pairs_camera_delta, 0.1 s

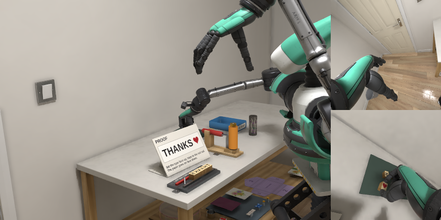R 101 111 1907, 4 97 26, -63 -18 76, 11, tips 15 28 124, 16 63 126, 7 44 70, -10 40 62, -21 40 55. L 137 -100 919, 3 97 25, 100 -2 -4, 96, tips 15 12 123, 21 -106 124, 4 -106 125, -13 -107 122, -28 -104 102. Base. Camera 652, -4 -97 -25

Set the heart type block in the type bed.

R: position x=+0 y=-11 z=-3 rotation rx=+0.0 ry=+0.0 rz=-0.1 grip=-11 thumb thumb_x=+2 thumb_y=+17 thumb_z=-5 index index_x=+2 index_y=-17 index_z=-6 middle middle_x=+0 middle_y=+0 middle_z=-3 ring ring_x=+0 ring_y=+0 ring_z=-3 little little_x=+0 little_y=+0 little_z=-1 | L: position x=+0 y=+0 z=+0
